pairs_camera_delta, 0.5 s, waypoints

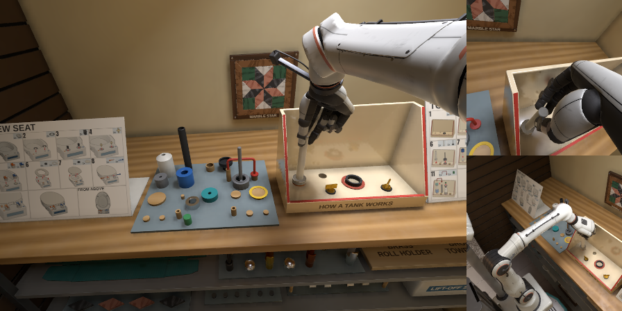R 203 -50 668, -17 79 59, 67 -35 65, 12, tips 19 51 175, 33 84 176, 8 86 177, -14 58 84, -30 58 76. Base. Camera 531, -5 -84 -54

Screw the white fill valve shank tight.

rotation rx=+0.7 ry=+16.7 rz=+10.8 grip=-12 thumb thumb_x=+9 thumb_y=+34 thumb_z=-14 index index_x=-2 index_y=-13 index_z=-5 middle middle_x=+0 middle_y=-20 middle_z=-9 ring ring_x=-1 ring_y=+3 ring_z=-4 little little_x=-1 little_y=+2 little_z=-4 | base forward=+0 left=+0 turn_left=+0.0
